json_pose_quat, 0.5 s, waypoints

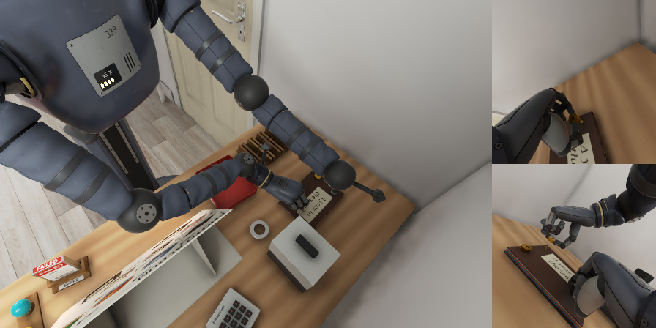R 572 122 21, 52 5 -85, 85 6 52, 0, tips 21 44 80, 17 51 125, 6 44 75, -10 40 66, -22 39 60. L 650 224 39, 0 0 -100, -8 -100 0, 8, tips 17 -30 107, 18 -62 108, 6 -45 64, -10 -42 57, -22 -41 52. Base. Camera 575 -278 743, -25 51 -82, 87 49 3
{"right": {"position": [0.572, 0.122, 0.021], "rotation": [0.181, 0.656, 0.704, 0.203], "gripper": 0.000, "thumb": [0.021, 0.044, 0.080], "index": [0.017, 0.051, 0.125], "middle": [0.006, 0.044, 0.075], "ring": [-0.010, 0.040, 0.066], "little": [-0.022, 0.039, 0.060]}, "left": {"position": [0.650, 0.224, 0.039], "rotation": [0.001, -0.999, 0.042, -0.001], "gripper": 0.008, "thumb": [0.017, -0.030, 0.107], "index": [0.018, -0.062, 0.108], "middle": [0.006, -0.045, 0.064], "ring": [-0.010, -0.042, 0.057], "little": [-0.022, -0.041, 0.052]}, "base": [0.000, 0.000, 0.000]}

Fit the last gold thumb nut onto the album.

{"right": {"position": [0.571, 0.118, 0.004], "rotation": [0.177, 0.657, 0.708, 0.189], "thumb": [0.021, 0.045, 0.080], "index": [0.018, 0.044, 0.122], "middle": [0.006, 0.044, 0.074]}, "left": {"position": [0.653, 0.226, 0.019], "rotation": [0.002, -0.999, 0.049, 0.000], "gripper": 0.000, "thumb": [0.017, -0.032, 0.105], "index": [0.019, -0.058, 0.106], "middle": [0.006, -0.044, 0.065], "ring": [-0.010, -0.043, 0.057], "little": [-0.021, -0.041, 0.052]}}
